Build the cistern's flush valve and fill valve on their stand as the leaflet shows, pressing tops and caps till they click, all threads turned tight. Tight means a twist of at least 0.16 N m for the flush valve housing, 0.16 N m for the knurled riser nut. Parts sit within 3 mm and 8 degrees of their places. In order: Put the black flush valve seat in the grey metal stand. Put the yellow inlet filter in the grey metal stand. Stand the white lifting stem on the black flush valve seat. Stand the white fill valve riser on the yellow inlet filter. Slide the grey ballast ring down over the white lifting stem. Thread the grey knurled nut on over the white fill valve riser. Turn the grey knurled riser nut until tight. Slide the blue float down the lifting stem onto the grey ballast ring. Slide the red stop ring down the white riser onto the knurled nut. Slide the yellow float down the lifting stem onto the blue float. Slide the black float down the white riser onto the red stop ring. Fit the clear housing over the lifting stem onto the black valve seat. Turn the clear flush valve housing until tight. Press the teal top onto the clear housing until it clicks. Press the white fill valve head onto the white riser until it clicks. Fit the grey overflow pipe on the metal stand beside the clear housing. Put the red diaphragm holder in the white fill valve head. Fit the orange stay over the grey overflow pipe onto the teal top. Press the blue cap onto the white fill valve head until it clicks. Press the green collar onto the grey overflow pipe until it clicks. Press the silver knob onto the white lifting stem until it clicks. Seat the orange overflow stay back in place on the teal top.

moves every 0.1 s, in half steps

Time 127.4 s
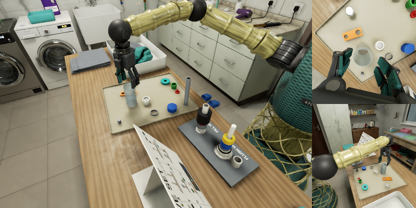C542 R465615418501600500584499445071e553559499

R502498499
hold
hold
hold
R498510501
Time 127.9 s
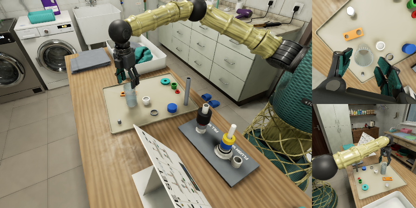C542 R465615418500600500584500446071e554559499

R498522501
R498526501
R500524500
R502522499
R504520498
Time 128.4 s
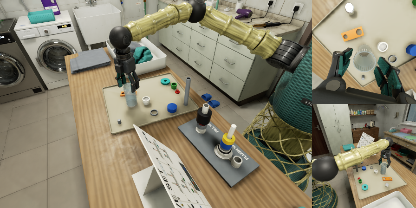C542 R464621419500600500584500446071e553561499

R502516499
R502512499
hold
hold
R500498500500500500460
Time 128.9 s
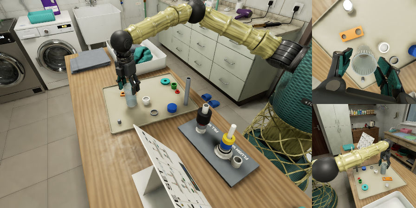C542 R465625419500600500584500446071e553562500

R500498500500500500460
R501498497500500500460
R501498497500500500460
R502498499500500500490
R502498499500500500490
R502498499500500500490
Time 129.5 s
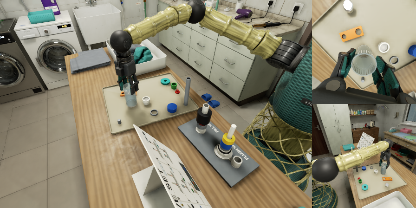C542 R464625419501600500584499446056e553562499

hold
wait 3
R505480498500498500500e502500504
R512460492500496500500
R529450478501488502500
R548446461501478502500
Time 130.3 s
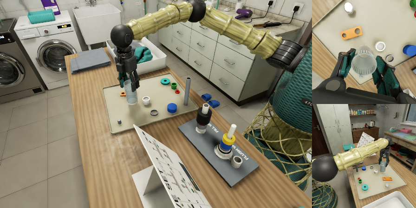C542 R467618416500600500586500450056e554560500

R563446450500472500500e508478499
R569450444499470498500e507482497
R571454444499468498500e507480492
R572456441499466498500e506478489
R574458440502466499500e504478485
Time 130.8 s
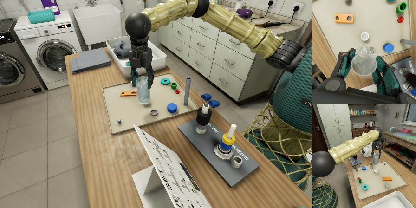C542 R486605401500600499597500477056e556554499

R576458439502466499500
R576460439499466498500
R576462439499466498500
R576464439499466498500e502480475
R576464439499466498500e501482473
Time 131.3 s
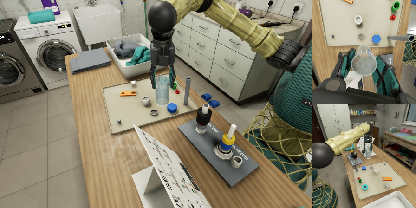C542 R507594385500600500600500510056e558547493

R576466439499466498500e503478468
R576466439500466500500e504476465
R577466438500464500500e503476463
R577466437499464498500e502476462
R577470437499466498500e502476457
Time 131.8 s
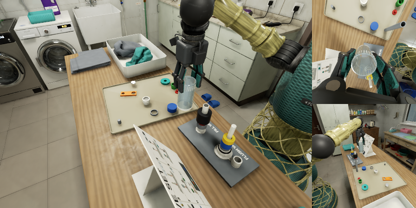C542 R528585368500600500590500543056e559540483

R577472438499466498500e504478456
R577472438500464500500e505478454
R577474438500464500500e505478449
R578478436499464498500e505480447
R577482438499466498500e505484447
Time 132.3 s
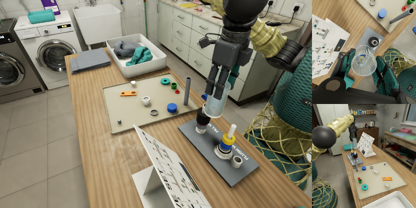C542 R547578353500600500573500568056e560533469

R566490448499470498500
R552498459500476500500
R535508471500484500500
R522514481499490498500
R511510491
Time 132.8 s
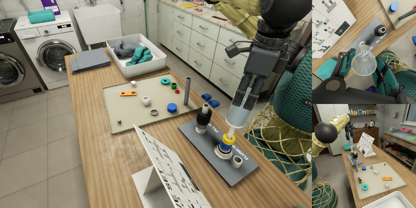C542 R562578341500600500555500584056e561531460

R504502498
hold
hold
R500512500
R500524500
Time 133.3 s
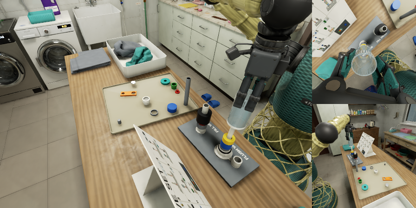C542 R563579341501600500555500584056e561531460

R500538500e488518503
R500548500e484524503
R498562501e484524503
R499570498e486522502
R500574500e485526500
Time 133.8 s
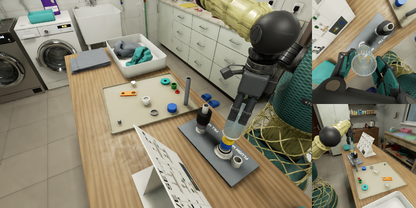C542 R562594341501600500555500584056e557537460

R500574500e483526501
R500562500e487522500
R500548500e488518499
R502534499
R500524500
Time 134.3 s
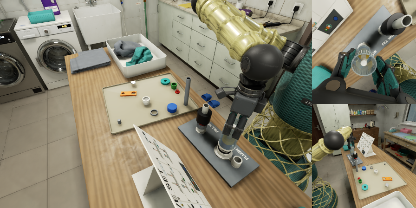C542 R562610341501600500555500584056e554542459

R500512500
hold
R502498499
hold
R500502500
R502508499
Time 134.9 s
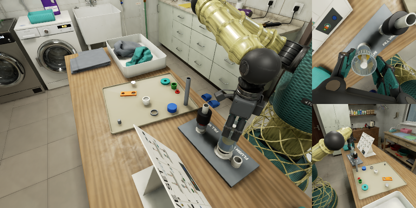C542 R562612340501600500555500584056e553543459

R502516499
R502518499
R500514500
R500512500
R502514499
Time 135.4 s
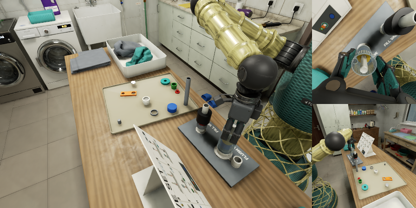C542 R562616340501600500555500584056e553544459

R502514499
R500510500
hold
R502504499
Re496510502
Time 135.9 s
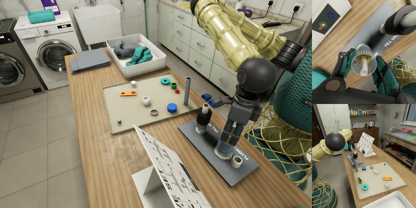C542 R562618340500600500555500584056e553544458

hold
hold
R502504499498522501500
R502504499498550501500
R499504498500578500500e512476497
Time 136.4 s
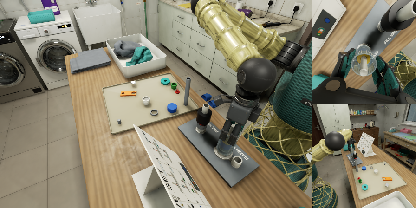C542 R562618340500600500569500572056e554543458

R499504498500598500500
R500504500498604501500e522464495
R499504498500606500500
R499504498500608500500e528460489
R499504498500608500500e529460487
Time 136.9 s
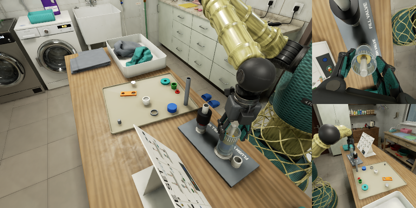C542 R562618340500600499599499483056e560533457

R499504498500606500500e531458486
R499504498500606500500
R499504498500608500500e537454481
R499504498500608500500
R499504498500606500500e544452476
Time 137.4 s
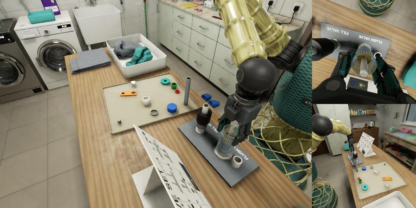C542 R562618340500600499545499411056e570520453

R499504498500606500500
R497504499500606500500e552452470
R497504499500606500500e553454467
R497502499500606500500e560452462
R499502498501606502500e566452457
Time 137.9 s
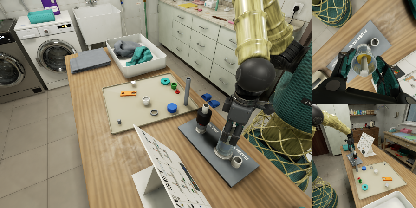C542 R562619341501600499440500420056e584507445

R497502497503602501500
R498502496503596501500e565460451
R499502498501578502500
R497502499500556500500
R498502501500530500500
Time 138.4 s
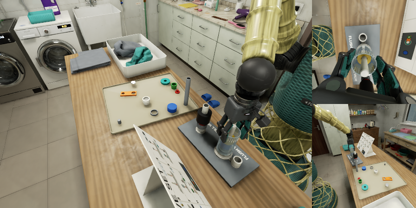C542 R562619341500600499401500488056e600497435

hold
hold
R498502496503500501513
hold
R499502498
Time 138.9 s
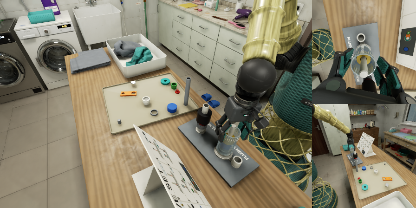C542 R562619340500600500400500493069e601497433

hold
R501498502500496500500
R502500499500476500500e478510519
R502500499500450500500
R501500502500424500500e446528540
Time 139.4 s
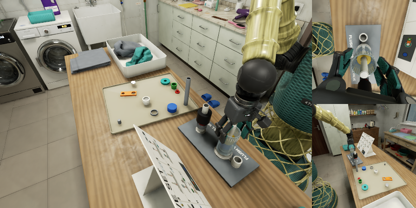C542 R562619340500600500404500473069e597499437

R503500501500404500500
R500502500500394500500e429546543
R499500498502394499500
R499500498502394499500e435554536
R502500499500394500500
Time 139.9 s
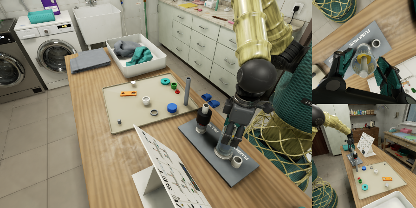C542 R562619340500600500470500405069e579511448

R500502500499394498500e445554529
R502500499500394500500e447554524
R500502500500394500500
R502500499500394500500e457550517
R502500499500394500500
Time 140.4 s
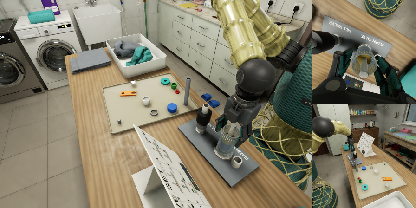C542 R562619340500600499566500425069e565525455

R500502500500394500500e464548512
R500502500500392500500
R502500499500392500500e470544507
R502500499500394500500e472544506
R500500500500394500500e474542505
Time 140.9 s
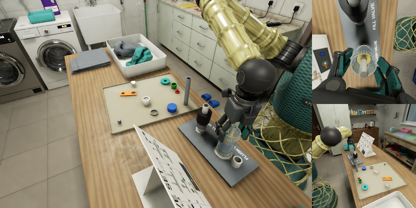C542 R562619340500600499598500519069e557538458

R502500499500396500500e476540504
R504500498501398502500
R504502500501398502500e481536502
R502500499500398500500
R499500503500400500500e482536504
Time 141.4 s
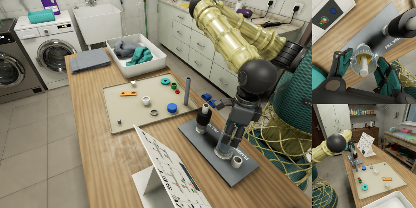C542 R563619340500600500537500593069e551548459

R500500500500400500500
R502502499500400500500e485532500
R500500500500402500500
R501500502500418500500e490524502
R500500500500438500500
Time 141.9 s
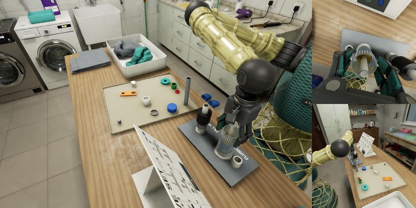C542 R562619341500600499450501586069e547556459

R499500498500462500500
hold
R501500502500498500500
hold
R502500499500500500460
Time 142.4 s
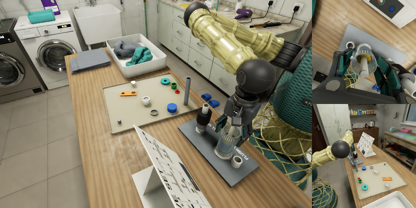C542 R562619341500600499436501576069e547557460

R501500497500500500460
R502500499500500500460
R502500499500500500490
R502500499500502500490
R502500499500518500490
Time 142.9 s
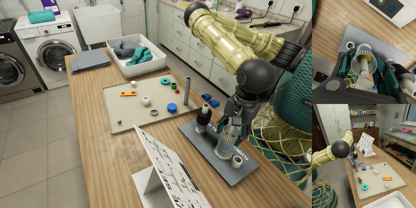C542 R562619341500600499437501578056e547557460

R502500499500540500500e503494497
R502500499500566500500
R502500499500590500500e510476498
R501500497502600499500
R502500499500600500500e514470498
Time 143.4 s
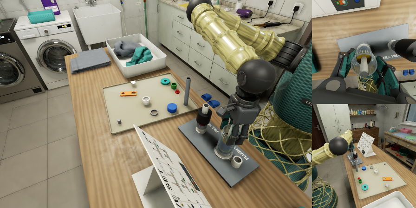C542 R562619341500600499508501600056e549551459

R502500499500602500500
R502500499500602500500e516468497
R500500500500602500500
R500500500500602500500e518468496
R500500500500602500500
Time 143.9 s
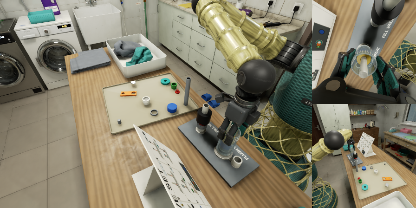C542 R562619340500600499588500548056e554542459

R499500498502604499500e523462492
R500500500502606499500
R500500500502606499500e526460490
R500500500502606499500
R502500499500608500500e530458489
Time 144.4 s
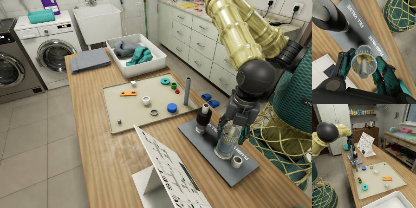C542 R562619340500600500587500450056e561531456

R502500499500608500500
R500498500499606498500e535454486
R500498500499606498500e539454484
R502498499500606500500e542452481
R502498499500606500500
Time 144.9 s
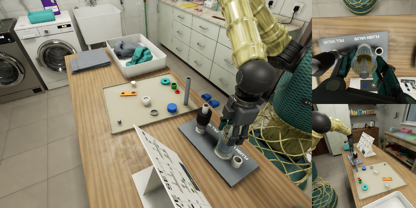C542 R562620340500600500512500401056e572518451

R502498499498608501500e553450476
R500498500498608501500
R500498500498606501500e561450466
R501498497501604502500e564452462
R499498498501600502500
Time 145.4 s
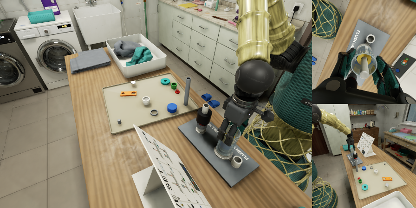C542 R562620341501600499415501447056e587505443

R499498498501590502500e564460458
R499498498501572502500
R499498498501548502500e537480475
R499496498501522502500
hold
